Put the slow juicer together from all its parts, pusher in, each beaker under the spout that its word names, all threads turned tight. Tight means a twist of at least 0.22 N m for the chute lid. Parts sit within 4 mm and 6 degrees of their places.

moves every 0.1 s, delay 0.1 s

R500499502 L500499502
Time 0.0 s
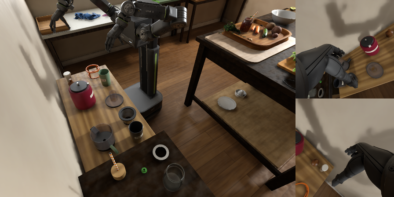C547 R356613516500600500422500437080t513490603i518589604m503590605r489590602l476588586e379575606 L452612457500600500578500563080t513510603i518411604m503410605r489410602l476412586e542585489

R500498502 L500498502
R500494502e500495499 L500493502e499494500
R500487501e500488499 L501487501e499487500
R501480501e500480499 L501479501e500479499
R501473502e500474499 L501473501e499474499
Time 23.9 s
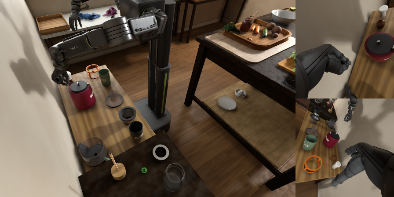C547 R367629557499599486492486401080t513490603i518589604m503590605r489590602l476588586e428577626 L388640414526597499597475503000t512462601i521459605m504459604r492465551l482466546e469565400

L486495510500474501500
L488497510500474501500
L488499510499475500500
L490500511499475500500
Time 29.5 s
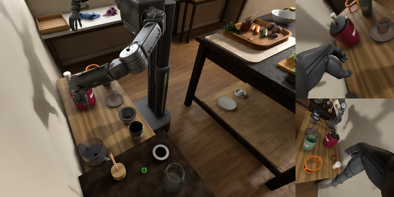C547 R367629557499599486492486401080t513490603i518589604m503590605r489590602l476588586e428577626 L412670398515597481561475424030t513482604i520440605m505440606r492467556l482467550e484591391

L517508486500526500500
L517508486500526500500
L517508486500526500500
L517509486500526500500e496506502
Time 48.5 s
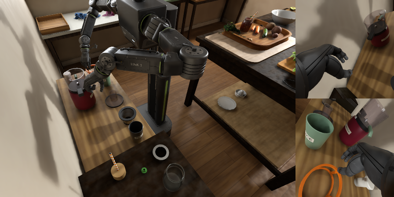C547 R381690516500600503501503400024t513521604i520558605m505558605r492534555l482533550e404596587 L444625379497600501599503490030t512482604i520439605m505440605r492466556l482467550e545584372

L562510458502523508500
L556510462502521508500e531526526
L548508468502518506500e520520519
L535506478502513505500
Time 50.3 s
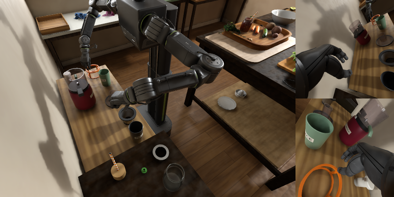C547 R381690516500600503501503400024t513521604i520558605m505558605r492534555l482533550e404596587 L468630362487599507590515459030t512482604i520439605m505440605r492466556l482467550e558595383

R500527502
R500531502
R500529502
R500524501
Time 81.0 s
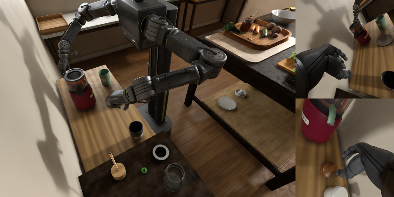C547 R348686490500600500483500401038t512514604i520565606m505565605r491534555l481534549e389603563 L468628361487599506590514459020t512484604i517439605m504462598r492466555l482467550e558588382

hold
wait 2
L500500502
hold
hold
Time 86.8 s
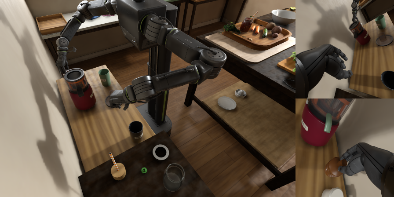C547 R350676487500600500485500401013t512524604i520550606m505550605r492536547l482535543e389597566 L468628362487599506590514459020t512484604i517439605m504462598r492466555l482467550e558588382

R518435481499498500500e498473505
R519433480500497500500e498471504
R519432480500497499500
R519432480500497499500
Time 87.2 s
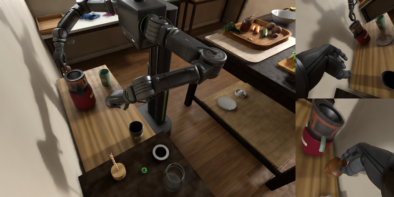C547 R355656481500600499487499401013t512524604i520550606m505550605r492536547l482535543e388588568 L468628362487599506590514459020t512484604i517439605m504462598r492466555l482467550e558588382

R519432480
R520432479499497499500t504518494i498488496
R522434478499497500500
R527443471499496500500
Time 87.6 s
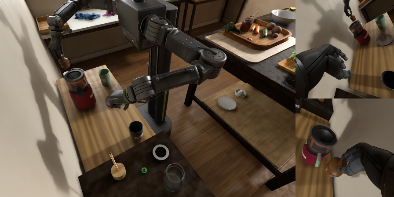C547 R361635474500600499490499401013t512524604i520550606m505550605r492536547l482535543e387582567 L468628362487599506590514459020t512484604i517439605m504462598r492466555l482467550e558588382

R534455463499495500500e489482473
R541475455499494499500e487484466
R544493451499494499500
R544511452499494499500
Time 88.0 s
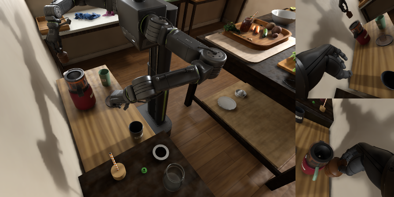C547 R371622462501600498495498400013t513524604i520551606m505550605r492536547l482535543e384577558 L468628362487599506590514459020t512484604i517439605m504462598r492466555l482467550e558589382

R539523457499495500500
R528533471499496500500
R516540484
R507543495
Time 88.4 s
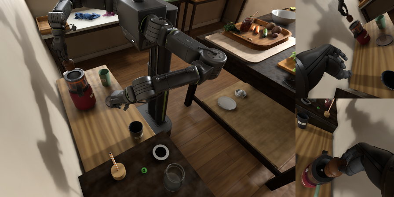C547 R382629449501600498501498400013t513524604i520551606m505550605r492536547l482535543e380580547 L468628361487599506590514459020t512484604i517439605m504462598r492466555l482467550e558589382

R503543501
R501539502e499515494
R501535502e500514495 Le499498499
R501523501
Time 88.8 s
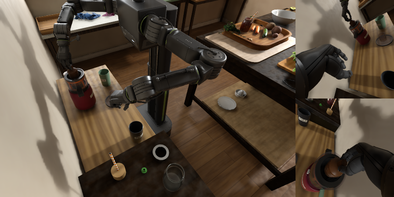C547 R383642448501600497501497400013t513524604i520551606m505550605r492536547l482535543e380585545 L468628362487599506590514459020t512484604i517439605m504462598r492466555l482467550e558589382

R501512501t501518494i498487495
hold
hold
R500499502
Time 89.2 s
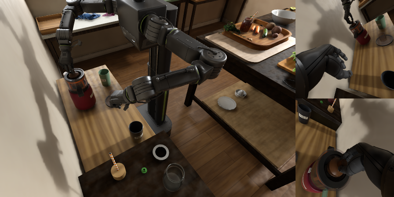C547 R383647448501600497501497400013t512524604i521550606m505550605r492536547l482535543e380587545 L468628361487599506590514459020t512484604i517439605m504462598r492466555l482467550e558588382

hold
R500501502
R500506501499500499500
R500509501499500498500
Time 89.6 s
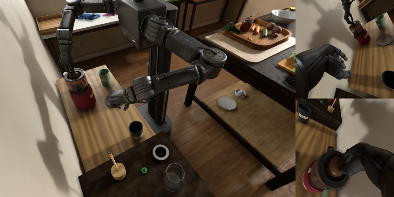C547 R383647448501600497501497400013t512524604i521550606m505550605r492536547l482535543e380587545 L468628361487599506590514459020t512484604i517439605m504462598r492466555l482467550e558588382

R500511501t504518494
R500511501
R500511501
R501511502
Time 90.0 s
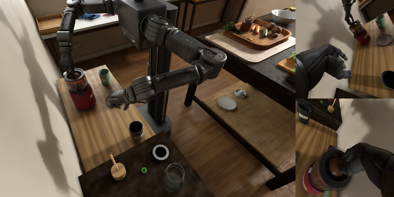C547 R383651448503600497501497400013t512524604i521550606m505550605r492536547l482535543e380589545 L468628361487599506590514459020t512484604i517439605m504462598r492466555l482467550e558588382

R501510502
R501510502
R500511501
R500509501
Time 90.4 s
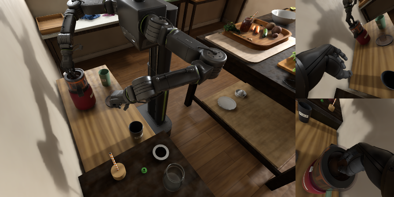C547 R383655448503600497501496400013t512524604i521550606m505550605r492536547l482535543e380591544 L468628361487599506590514459020t512484604i517439605m504462598r492466555l482467550e558588382

hold
R501502501
hold
hold
hold
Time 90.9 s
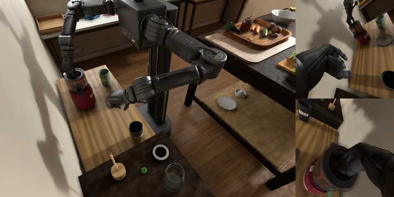C547 R383656448503600497501497400015t512523605i521551606m505550606r492536547l482535543e380592544 L468628361487599506590514459020t512484604i517439605m504462598r492466555l482467550e558588382

Rt502509498i498493498m500497499
R501499502t501500500i500499500m500499500
Rt500499500i500501500m500501500
R501498502t500499500i500502500m500502500
Rt500499500i500502500m500503500
Rt500498500i500503500m500503500
R500499501t500492500i500510500m500509500r500500501l500500502
Rt500493500i499509499r500498505l500499503
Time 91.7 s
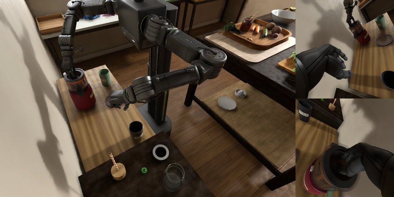C547 R383656448503600497501497400022t512520605i521555606m505555606r492536547l482535543e380592544 L468628361487599506590514459020t512484604i517439605m504462598r492466555l482467550e558588382

Rt500497500l501497504
Rr500499503l501499504
Rr500500502l500500503
R501493502t501497500i500504500m500505500r500500502l500500502
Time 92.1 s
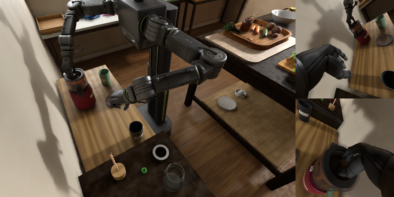C547 R383656448503600497501497400032t512517605i520562605m505561606r492534552l482533548e380592544 L468628361487599506590514459020t512484604i517439605m504462598r492466555l482467550e558588382

R502481502t500491500i500509500m500510500
R510471503500496500500t500485500i500514500m500515500r500500502l500500501
R524467504500489500500t500483500i500516500m500517500r500500502l500500501e499484503
R538471505500482501500i500512500e499485499
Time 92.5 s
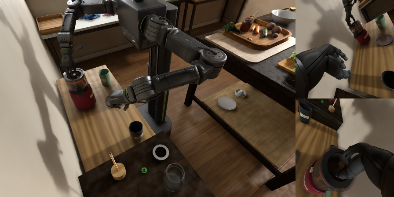C547 R385649448503600497505497400059t512504605i520575606m505576606r492534555l482533549e380589545 L468628361487599506590514459020t512484604i517439605m504462598r492466555l482467550e558588382

R547477506501477501500e499488496
R551485507501475501500e499492494 Le499501499
R553493507501475500500t500499500
R554506508501475500500
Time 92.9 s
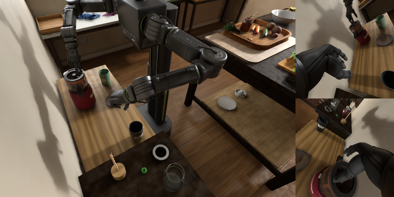C547 R400644449502600498529498404072t512497605i520582605m505582606r492534555l482533550e380585544 L468629361487599506590514459020t512484604i517439605m504462598r492466555l482467550e558588382

R554520507501475500500
R551535507500476501500
R547548507500477501500
R544556507500479501500e503530474
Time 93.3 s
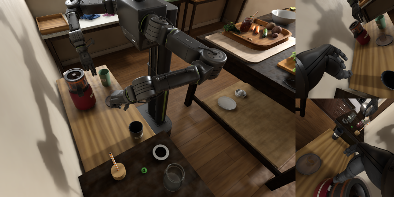C547 R416652451501600499553499415073t512496605i520582605m505582606r492534555l482533550e379591538 L468628361487599506590514459020t512484604i517439605m504462598r492466555l482467550e558589382

R543561506500480501500e505534472
R542561506500481500500e507534471
R540560506500482500500
R534554506500484501500
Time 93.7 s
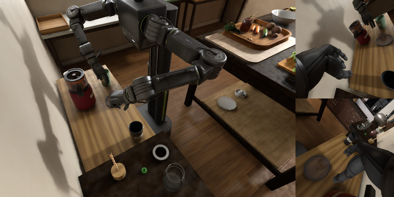C547 R429672452501600500570500429073t512496605i520582605m505582606r492534555l482533550e381602529 L468628361487599506590514459020t512484604i517439605m504462598r492466555l482467550e558589382

R524546505500489501500
R514533503
R506519502499497500500
hold
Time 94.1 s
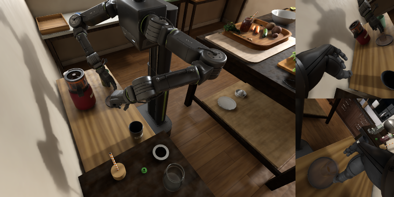C547 R435684453500600500577500436073t512496605i520582605m505582606r492534555l482533550e384609525 L468628361487599506590514459020t512484604i517439605m504462598r492466555l482467550e558589382

R501502502
R500500502500500500500
hold
R500501501
R500512501
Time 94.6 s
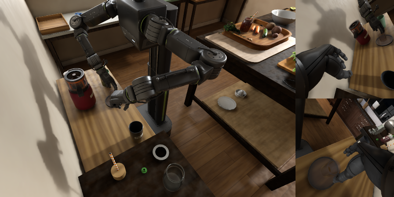C547 R436685453500600500577500437073t512496605i520582605m505582606r492534555l482533550e384610525 L468628361487599506590514459020t512484604i517439605m504462598r492466555l482467550e558589382

R501524501
R501533501
R501536501
R500534501500501501500e509517492
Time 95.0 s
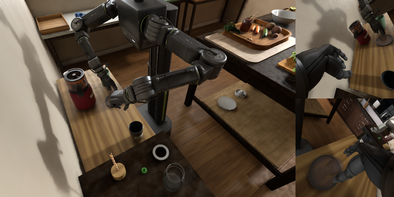C547 R436693453500600500577500437073t512496605i520582605m505582606r492534555l482533550e386615524 L468628361487599506590514459020t512484604i517439605m504462598r492466555l482467550e558589382

R500530501
R500521501
hold
hold
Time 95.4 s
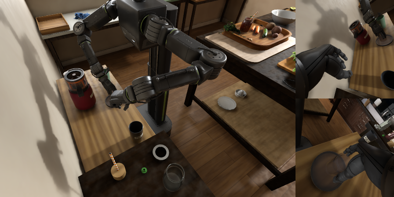C547 R436701453500600500577500436073t512496605i520582605m505582606r492534555l482533550e388618522 L468628361487599506590514459020t512484604i517439605m504462598r492466555l482467550e558589382

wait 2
Rt500502500i500497500m500498500
Rt500504500i500495500m500496500
Rt500504500
Rt500504500i500496500m500496500
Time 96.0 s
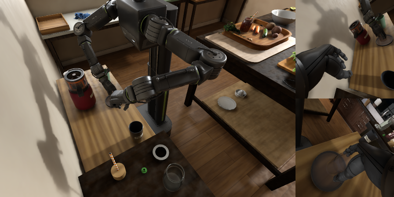C547 R436702453500600500577501436065t513500605i520577605m505579606r492534555l482533550e388618522 L468628361487599506590514459020t512484604i517439605m504462598r492466555l482467550e558589382

Rt500504500i500495500m500496500
Rt500504500m500496500
Rt500504500i500495500m500495500
Rt500504500i500495500m500495500
Rt500504500i500495500m500495500
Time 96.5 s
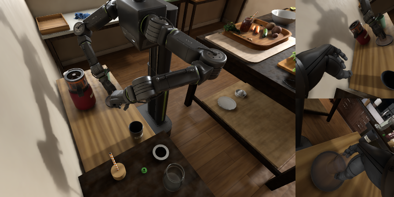C547 R436702453500600500577501436055t513505605i520572605m505573606r492534555l482533550e388618522 L468628361487599506590514459020t512484604i517439605m504462598r492466555l482467550e558589382

Rt500504500i500495500m500495500
Ri499500500m500495500
Rt500499500i500501500m500494500
Rt500505500i500497500m500497499
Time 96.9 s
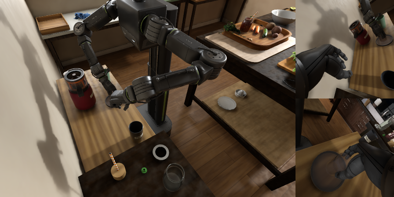C547 R436702453500600500577500436050t513506605i520570605m505568606r492534555l482533550e388618522 L468628361487599506590514459020t512484604i517439605m504462598r492466555l482467550e558589382

Rt501519498i499490499m500492498r500500498l501500499
Rt502532494i499484498m500487496l501500498
Rt503534492i498484497m500485495r500500497
Rt503534491i498482497m499483495l501500498
Rt503534491m499482495r500500498l500500498
R501498502i499481496r500500498l500500498
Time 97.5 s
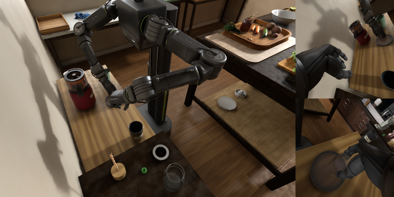C547 R436702453500600500577501436045t512510605i520568605m505567605r492534553l483533547e388618522 L468628361487599506590514459020t512484604i517439605m504462598r492466555l482467550e558589382

R500490502r500500498l500500498
R500479501
R500466501m500483495r500500498l500501498
R501458501
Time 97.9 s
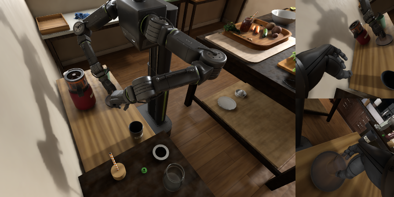C547 R435698453499600500577501436045t512509605i521567605m505567605r492534550l482533545e387616523 L468628361487599506590514459020t512484604i517439605m504462598r492466555l482467550e558589382

R501458501
R501464501r500501498l500501499
R501476501
Re497491499
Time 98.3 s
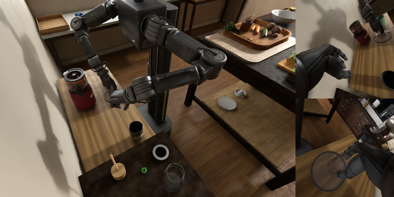C547 R436686453499600500577501436045t512509605i521567605m505567605r492534548l482534544e384610525 L468628361487599506590514459020t512484604i517439605m504462598r492466555l482467550e558589382

hold
Rr499501499l500501499
hold
hold
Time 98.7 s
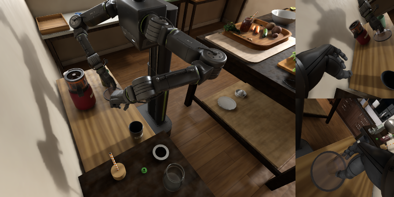C547 R436684452500600500577501436045t512509605i521567605m505567605r491535547l482536543e384609524 L468628361487599506590514459020t512484604i517439605m504462598r492466555l482467550e558589382

R500499502
R500497502
R500487502
R501473501
R501455501
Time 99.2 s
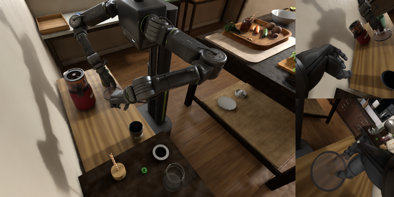C547 R436681453500600500577501436045t512509605i521567605m505567605r491535547l482536543e383608525 L468628361487599506590514459020t512484604i517439605m504462598r492466555l482467550e558589382

R500442501
R497433501e489460506
R494429501500499499500
R488428500500498499500
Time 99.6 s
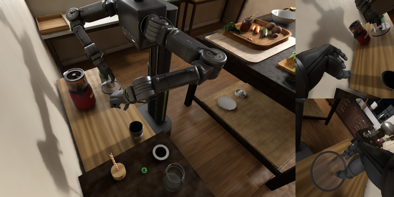C547 R435662452499600500577500436045t512509605i521567605m505567605r491535547l482536543e380597527 L468628361487599506590514459020t512484604i517439605m504462598r492466555l482467550e558589382

R481429499
R473431498501497500500
R466434497501496500500
R459438496501495500500e499473511 Le499499499
